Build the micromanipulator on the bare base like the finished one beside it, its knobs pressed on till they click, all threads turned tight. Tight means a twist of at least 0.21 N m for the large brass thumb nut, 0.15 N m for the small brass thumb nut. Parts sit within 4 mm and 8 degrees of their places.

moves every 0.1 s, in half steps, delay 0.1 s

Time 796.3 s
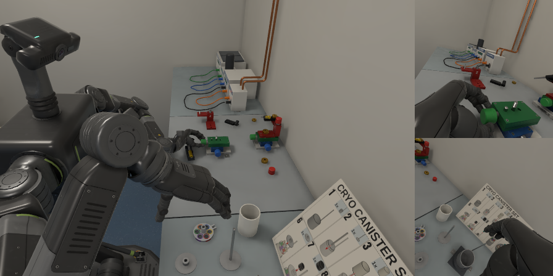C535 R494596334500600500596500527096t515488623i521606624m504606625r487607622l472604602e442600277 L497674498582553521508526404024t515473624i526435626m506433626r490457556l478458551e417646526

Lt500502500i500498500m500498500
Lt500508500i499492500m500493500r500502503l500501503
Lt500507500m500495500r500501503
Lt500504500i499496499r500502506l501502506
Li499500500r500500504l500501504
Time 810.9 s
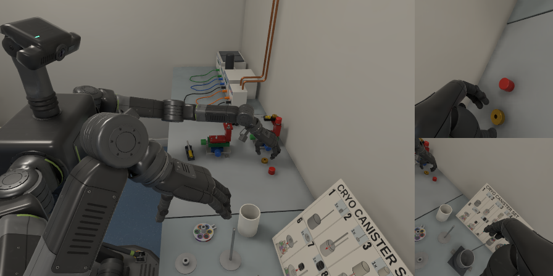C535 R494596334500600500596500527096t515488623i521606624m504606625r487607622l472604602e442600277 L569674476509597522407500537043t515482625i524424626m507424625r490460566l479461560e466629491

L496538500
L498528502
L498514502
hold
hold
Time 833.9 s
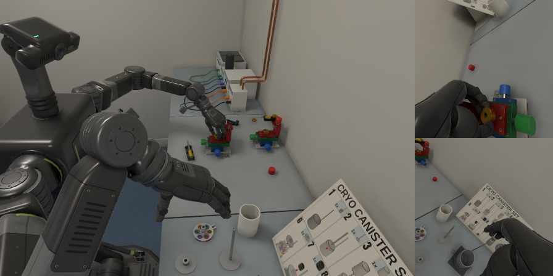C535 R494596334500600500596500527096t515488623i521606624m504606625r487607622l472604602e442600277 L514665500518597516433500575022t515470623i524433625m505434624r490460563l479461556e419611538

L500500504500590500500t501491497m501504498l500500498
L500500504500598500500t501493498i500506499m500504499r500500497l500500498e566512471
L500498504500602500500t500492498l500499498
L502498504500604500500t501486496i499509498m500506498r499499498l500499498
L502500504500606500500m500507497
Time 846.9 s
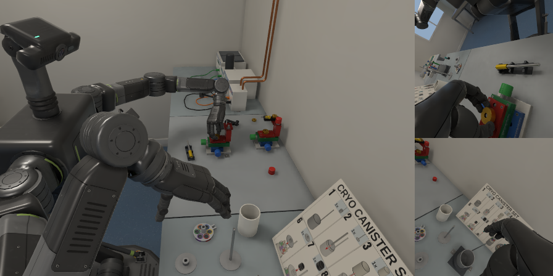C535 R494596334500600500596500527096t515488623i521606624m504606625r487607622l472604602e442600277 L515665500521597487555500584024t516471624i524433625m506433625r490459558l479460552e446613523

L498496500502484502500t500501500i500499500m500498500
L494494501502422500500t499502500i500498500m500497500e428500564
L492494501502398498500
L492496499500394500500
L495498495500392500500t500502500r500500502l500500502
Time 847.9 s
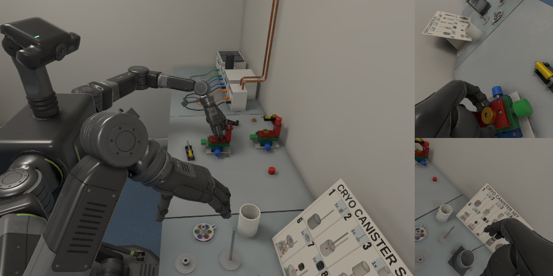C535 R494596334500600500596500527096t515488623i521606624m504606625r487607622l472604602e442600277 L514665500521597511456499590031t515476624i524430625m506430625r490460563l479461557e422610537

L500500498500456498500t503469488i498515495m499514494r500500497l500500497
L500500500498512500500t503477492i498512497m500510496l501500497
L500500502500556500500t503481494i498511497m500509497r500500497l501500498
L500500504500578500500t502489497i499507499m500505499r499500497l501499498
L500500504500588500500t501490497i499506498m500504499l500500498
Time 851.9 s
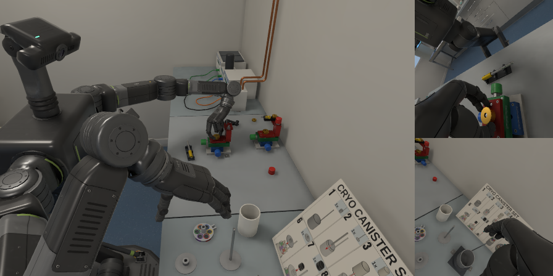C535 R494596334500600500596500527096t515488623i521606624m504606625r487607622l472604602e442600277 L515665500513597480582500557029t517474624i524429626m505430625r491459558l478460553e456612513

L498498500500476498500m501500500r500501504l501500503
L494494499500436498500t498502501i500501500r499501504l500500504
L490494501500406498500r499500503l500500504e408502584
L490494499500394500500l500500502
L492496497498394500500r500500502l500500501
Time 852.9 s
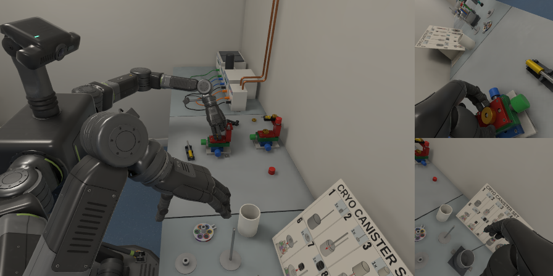C535 R494596334500600500596500527096t515488623i521606624m504606625r487607622l472604602e442600277 L514665500522597509470498595032t515477625i524430626m506430625r490460566l478461559e424611536

L501502494498422498500t502477493i498511497m499509497r500500497l501500498
L500502498498460498500t503471489i498514496m499512495l501500497
L498500500498518500500t501500500i500500501m500500501r500500501l500500501
L500498504500560500500t503495499i500502500m500503500r500500501l500500501
L500500504500582500500t502488497i499506498m500506498r500499498l500500498
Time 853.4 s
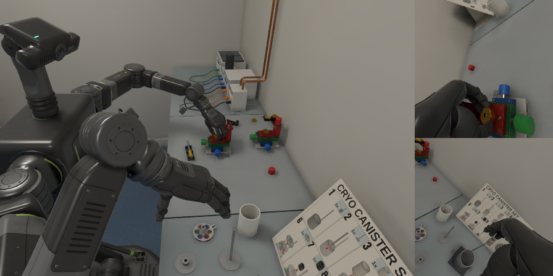C535 R494596334500600500596500527096t515488623i521606624m504606625r487607622l472604602e442600277 L514665500518597517433500575023t514470624i524433625m506432625r490460564l479461557e419609538

L500500504500592500500t500490497i499506498m500505498r500500497
L500500504500600500500t498496499i499504499m500502499r500500497
L500500504502604500500t497497499r500500497l501499498
L502500504502606500500t496495499i500505499m501503499l501499498
L504498502502606500500t497492498m501505499l500500498
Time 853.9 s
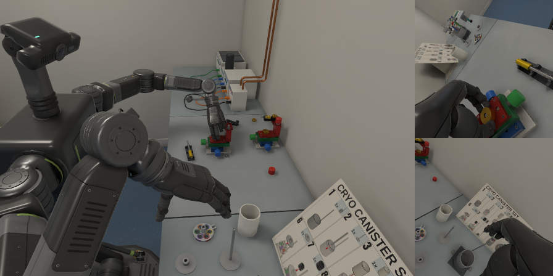C535 R494596334500600500596500527096t515488623i521606624m504606625r487607622l472604602e442600277 L514665500524597499507500600023t518470624i523432625m506432625r490460561l479460555e432613532

L506498503502608500500t499496499i500502499m500502499l500501500e606494422
L504498502502604500500t501500500i499499500m500499500r500500501l500501501
L502496500502550500500t500501500i499498500m499498500
L496494498502470500500t499502500i500498500m500498500l500500501e477496525
L492494501502416500500i500498500
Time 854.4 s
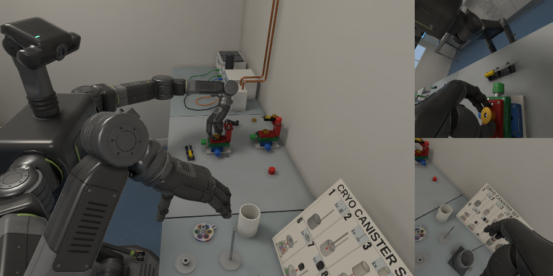C535 R494596334500600500596500527096t515488623i521606624m504606625r487607622l472604602e442600277 L515665500516597481576500565026t518472624i523431625m506432625r490460560l479461555e453613516

L490494501500400500500m500499500
L494496499500398500500i500501500
L496498498500396500500t498501500i501500500m501500500r500500505l501500505e403488557
L499500494500394498500
L499500494500398498500t499490498i500504499m500505499r500500503l500500502
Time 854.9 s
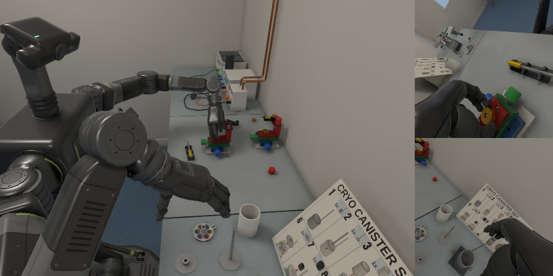C535 R494596334500600500596500527096t515488623i521606624m504606625r487607622l472604602e442600277 L514665500524597499507499600029t517474624i523430625m506430625r490460562l478461556e432613532

L498500496498452498500t499499500i500503500m500503500r500500501l500500501
L498500500498526498500t500493499i499504500m500504499l500500499
L502500504500580498500t502481494i499509498m500510496r500499498l500500498
L502500504500598500500t503476491i498511497m499512495r500500497l501500497
L504500502500602500500t501478492e593504448
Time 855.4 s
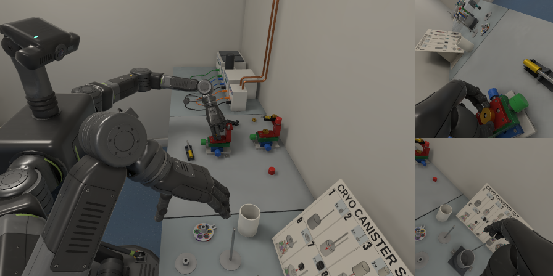C535 R494596334500600500596500527096t515488623i521606624m504606625r487607622l472604602e442600277 L514665500524597503490499600023t517470624i524433625m506432625r490460565l478461558e428613534

L502498502500604500500t497481494i499511497m500511496r500500498l501500498
L502498502502604500500t497492498i500506499m501505499r500499499l500500499
L502500500502604500500t497501500i501501500m501499500r500500501l499500501
L502500498502580502500t496502500i500499500m501498500
L502498496502540502500t495503500i500497500m500498499
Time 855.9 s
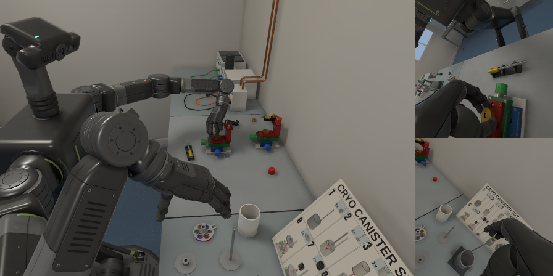C535 R494596334500600500596500527096t515488623i521606624m504606625r487607622l472604602e442600277 L514665501519597484564500577020t524467623i524433625m505433625r490459562l479461556e451613519

L500498500t497501500i500497500
Lm500499500
Li499500500
Li500501500
Lt499499500
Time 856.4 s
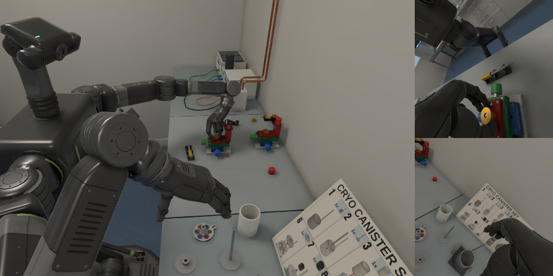C535 R494596334500600500596500527096t515488623i521606624m504606625r487607622l472604602e442600277 L515665500514597480582500557028t520472623i523430625m506430625r490460563l478461557e456613513

L498498500500476498500
L496494498500436498500e441500560
L492492499500406500500
L490494499498396500500
L492496497498392498500
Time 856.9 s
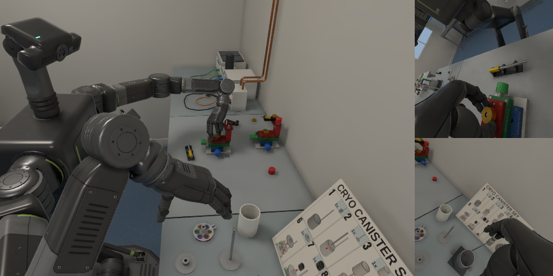C535 R494596334500600500596500527096t515488623i521606624m504606625r487607622l472604602e442600277 L515665500520597488557499582027t519472624i524430625m506430625r490460563l478461557e447613523

L495496495498392498500e400490559
L497496494498396498500t499501500r500500501l501500501
L499496494498400498500
L499500494498408498500t496501501m500503501r500500503l501500502
L501498494498416498500t498490498i499506499m500505499r500500501l500500501
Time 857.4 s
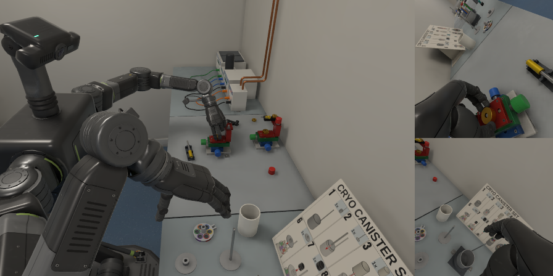C535 R494596334500600500596500527096t515488623i521606624m504606625r487607622l472604602e442600277 L514665500524597507478499598027t518473624i524430625m506430625r490460564l479461558e424611536

L500502496498422500500t501474491i498514496m500512495r499499498l500499498
L500500498498460500500t504467486i498518495m500516493r500500497
L498500500498516500500t504473489i498513496m500512495r500500497
L500500504500558500500t505478493i498510498m500510497r500500497l501499498e515500496
L500500504500580500500t504483495i499508498m500508498l501499498
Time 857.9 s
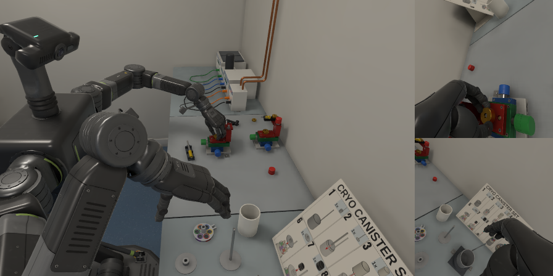C535 R494596334500600500596500527096t515488623i521606624m504606625r487607622l472604602e442600277 L514665500518597517434500575021t514469623i524434625m506433624r490460563l479460556e419610538

L498500504500590500500t501488497i499507499m500505499r500500497l500500498
L498502502500598502500t497494499i500506499m500503499l500500498
L500502502502604500500t494497499i500504499m500502499r500499497l500500498
L502502504502608500500t492499499i500503499m500501499l500499498
L505502505500608502500t492500500i500501500m501501500r500499499l500500499e604502434
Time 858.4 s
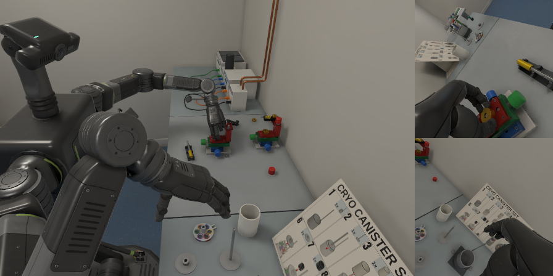C535 R494596334500600500596500527096t515488623i521606624m504606625r487607622l472604602e442600277 L514665500525597500504499600022t521469624i524433625m506432625r490459559l479459553e431613533

L506500503500608502500t500499500
L504500500502606502500t505498500i500501500m499500500r500501501l500500501
L500498500502558502500t506499500i500501500m499499500l500500501
L496496500502480502500t503500500i500499500m500498500
L492494501502422500500t501501500i500498500m500497500e430502564
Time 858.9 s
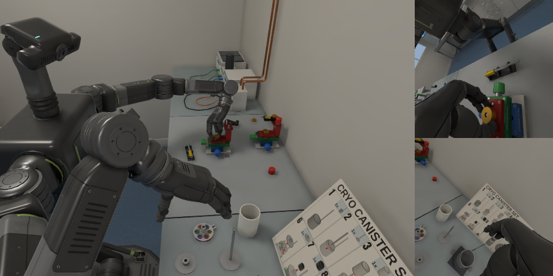C535 R494596334500600500596500527096t515488623i521606624m504606625r487607622l472604602e442600277 L515665500516597481576500565025t521472624i524432626m505432625r490459558l478459553e453613516

L490494501500402500500t497501500i499501500m501500500r500500502l501501502e407496576
L492498499500400500500t494501500i499503500m501503500r500500505l500501504
L495502495498398500500t495495499i499505499m500503499r500500506l501502506
L498500496498446500500t498487497i499507498m500505498r500500502l501500502
L500498500498522500500t499501500i500501499m500502500r500500502l500500502
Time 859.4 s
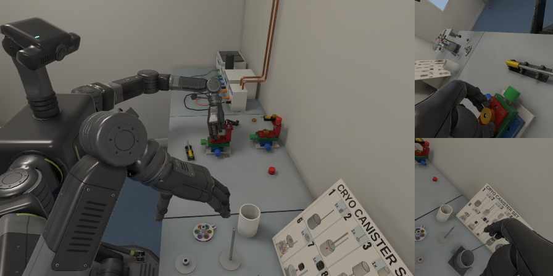C535 R494596334500600500596500527096t515488623i521606624m504606625r487607622l472604602e442600277 L514665500524597499510499600026t516472624i524433626m506431625r490460563l478461557e433613532

L504500502500578500500m500503500r500500502e576502456
L506500503500598500500t499504500i500499500m500502500
L504498502502600500500t499506500i500496500m500498500
L502498502502600500500m500496500
L500498502502576500500t500502500i500497500
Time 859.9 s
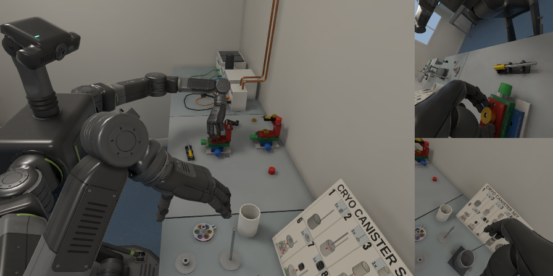C535 R494596334500600500596500527096t515488623i521606624m504606625r487607622l472604602e442600277 L515665500520597486558500581029t515475624i524431625m506432625r490460566l478461559e447613522

L498498500500540500500i500499500
L496498502
Li500501500
L498498502502500500500
hold
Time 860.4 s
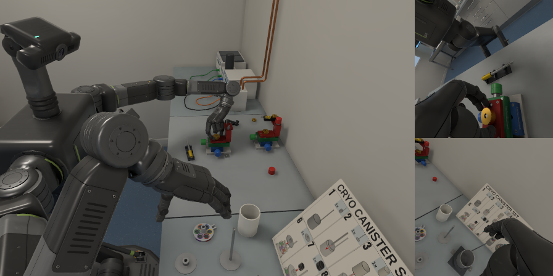C535 R494596334500600500596500527096t515488623i521606624m504606625r487607622l472604602e442600277 L514665500514597480582500557034t515477624i524429625m506429625r490460566l478461559e455612514

hold
L498496500500460500500e468498534
L496492498500418500500
L492492499498396500500
L492494497498394500500e399498575
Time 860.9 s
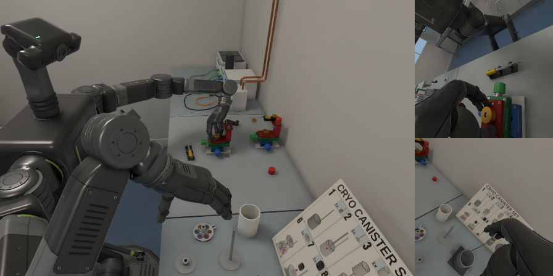C535 R494596334499600500596500527096t515488623i521606624m504606625r487607622l472604602e442600277 L515665500518597486565499576033t515477624i524429625m506429625r490460566l478461559e449612520

L494496497498392500500
L497496494498392500500
L497496494498398498500
L499496494498400498500t500499500i500501500m500502500
L499498494498408498500t500498500i500501500m500501500
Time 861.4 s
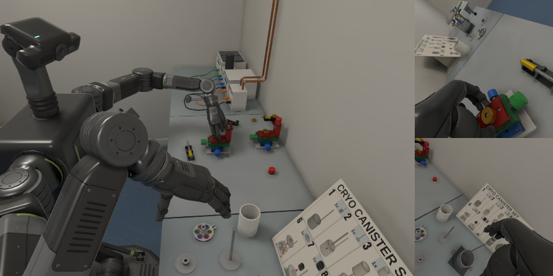C535 R494596334500600500596500527096t515488623i521606624m504606625r487607622l472604602e442600277 L514665500523597504489499599033t515477624i524429625m506429625r490460566l478461559e426611535

L499500494498418498500t501487497i499506499m500506498r500500499l501500499
L501500494498434498500t500497500i500503500m500503500r499500500l501500501
L500500498498484498500t501491498i500504499m500505498r500500499l501500500e496492502
L500500502500536500500t503479493i499510497m500511496r500500497l500500498
L500500504500570500500t504469487i498515495m499514494
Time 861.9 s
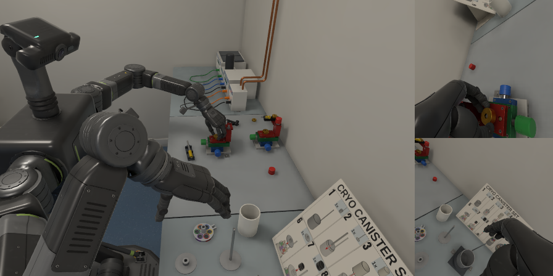C535 R494596334500600500596500527096t515488623i521606624m504606625r487607622l472604602e442600277 L514665500517597517430500571025t514472624i524432625m506433625r490460565l479461559e419609538

L498500504500586500500t502474490i498513496m499512495r500500497l500500497e540526485
L498500502500596500500t500476491i498514496m500512496r500500497
L498500502500604500500t496479492m501511496l501499498
L500500502500608500500t493482494i499513497m501509497r500500497l501499498
L502502504500608500500t490485495i500509498m501506498l500499498e601504441
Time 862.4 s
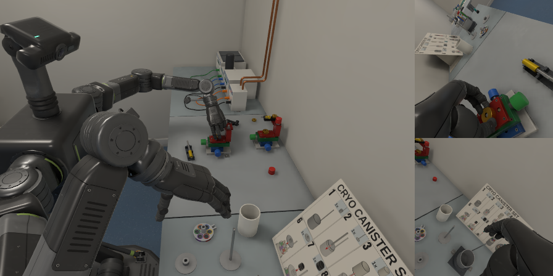C535 R494596334500600500596500527096t515488623i521606624m504606625r487607622l472604602e442600277 L514665500524597501495500600019t523468622i523433625m505436624r490460561l479460555e429613534

L504504502502608502500t494492498i500505499m501504499l500500499
L506504503504606500500t496498500i500501500m501501500r500500501l500500501e606486418
L504504502504588500500t497502500i499499500m500499500
L504500498504520500500t497503500i499498500m500498500
L498498498504446502500t498502500i499498500m500497500
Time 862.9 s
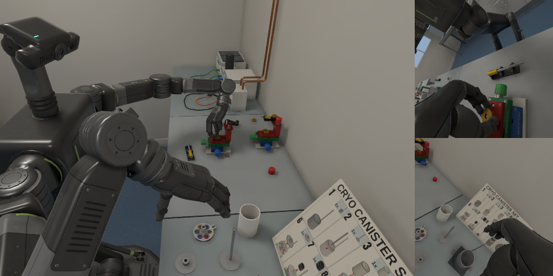C535 R494596334500600500596500527096t515488623i521606624m504606625r487607622l472604602e442600277 L514664500517597481574500568019t526468623i523433625m505436624r491460560l479460554e452612517

L494496499502404500500t498501500i500498500m500497500e411502576
L492494499500396498500t498501500
L494496497500394500500m500499500
L496496496500396500500i500501500
L498498496500396500500t499500500
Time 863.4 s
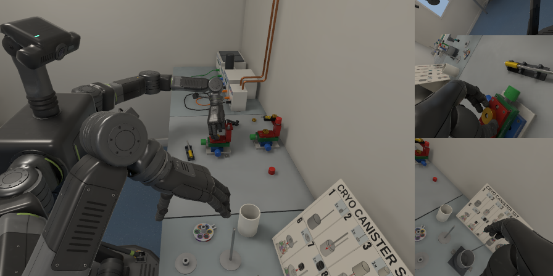C535 R494596334500600500596500527096t515488623i521606624m504606625r487607622l472604602e442600277 L514665500523597497515500599026t524472623i523430625m505432624r491460560l479459555e435613531

L498498496500398498500t491503502i501501501m502500502r500500506l500501505e430478532
L498500496500410498500t492501501i501501500m501499501
L500500496500420496500t495486497i500508498m501506498r499500502l500501502
L500500496498442498500t501470489i498516495m500515494r499500497l500500497
L500500498498494498500t503469488i498517495m500516494r500500497l501500497
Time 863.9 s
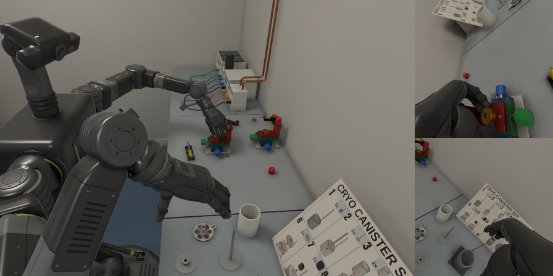C535 R494596334500600500596500527096t515488623i521606624m504606625r487607622l472604602e442600277 L514665500518597516438499578025t516472624i524432625m506432625r490460565l479461559e420609538

L500498502500546500500t504472489i498514496m499514495r500500497l501499497
L500498504500576500500t503480494i499509498m499510497r500500497l501499498
L500500504500590502500t500486496i499507498m500506498l500500498
L500500504500600500500t498491497i499506498m500503499r500499497l500500498
L500500502500606500500t495495499i499505499m501502500l500500498
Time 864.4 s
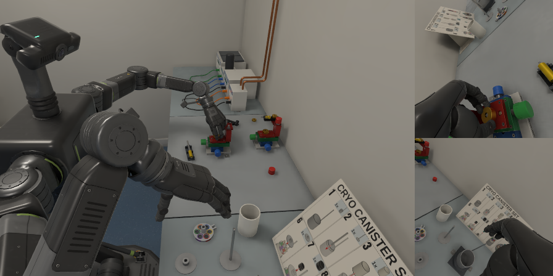C535 R494596334500600500596500527096t515488623i521606624m504606625r487607622l472604602e442600277 L514665500522597509466500594021t520470623i524433625m505435625r490460560l479460554e423611536

L498500502500606500500t493498500i499504500m501500500r500499498l500499498
L502500502500604500500t492496499i499505499m501502499r500499498
L506500503502606500500t496497499i500502499m500502499r500500499e603494426
L508500503502606498500t504498499i500499500m500501500r500500501l500501501
L506496501502588498500t504499499i500498500m499500500
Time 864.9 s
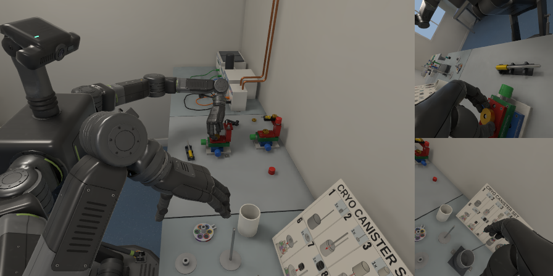C535 R494596334500600500596500527096t515488623i521606624m504606625r487607622l472604602e442600277 L514665500520597486553501585024t517472624i523434625m506433625r490459557l478459552e445614523

L502498500502548500500t502500500i500498500m500499500r500500501
L498498502t500501500i500498500m500497500
hold
L498498504502500500500t500501500
hold
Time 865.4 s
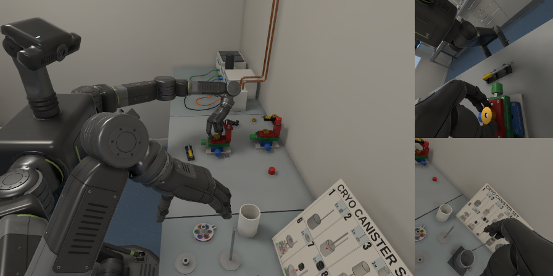C535 R494596334500600500596500527096t515488623i521606624m504606625r487607622l472604602e442600277 L515665500514597480582500557028t521473624i524430625m506431625r490459558l478460553e456613514

L500498500t499501500r500500501l501500501
L498498498500496500500t497502500m500499500r500501504l501501503
L496496500502462498500t496503501l501501504
L494494499502422498500t496503501r500500504e429502570
L492494501500398500500r500499503l500500503
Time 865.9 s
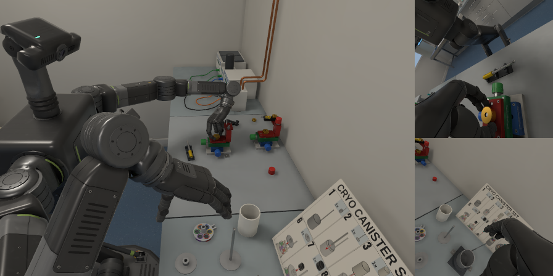C535 R494596334500600500596500527096t515488623i521606624m504606625r487607622l472604602e442600277 L515665500514597480581500559030t519474624i523429625m506430625r490460561l479461555e454613516

L492496499498392500500r500500502
L495498495498390498500t499500500r500500502e395496568
L497496494498390498500t499497500i500503500m500502500l500500501
L497498494498396498500t499494500i500505500m500505500
L497500494498402498500i500505500
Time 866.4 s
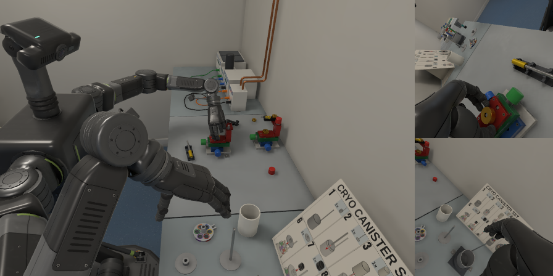C535 R494596334500600500596500527096t515488623i521606624m504606625r487607622l472604602e443600277 L514665500524597502497498600032t515476625i523430626m506430625r490460565l479461559e430612533

L499500494496428498500t500495500i500501500m500505500
L500498498496464498500t501491498i499504499m500504499
L500500502500512500500t503476492i498511497m500510496r500500498l500499498
L500500504502558500500t505466485i498518494m500515493r500500497l501500497e532504488
L500500504500586500500t504472489i498516495m500513494l501499497
